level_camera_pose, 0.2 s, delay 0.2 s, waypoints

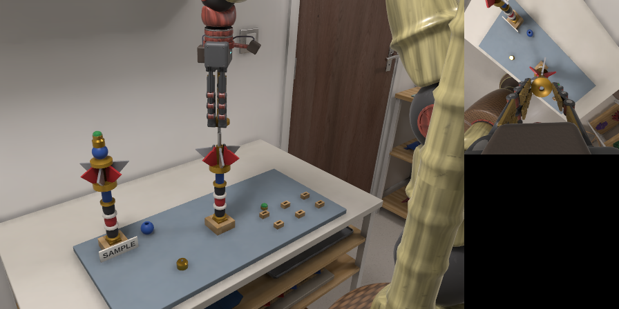R -28 344 909, 0 100 0, 12 0 99, 48. Base. Camera 1471, 0 44 90, 100 -1 0
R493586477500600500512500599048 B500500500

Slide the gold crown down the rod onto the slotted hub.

R492596477500600500512500599042
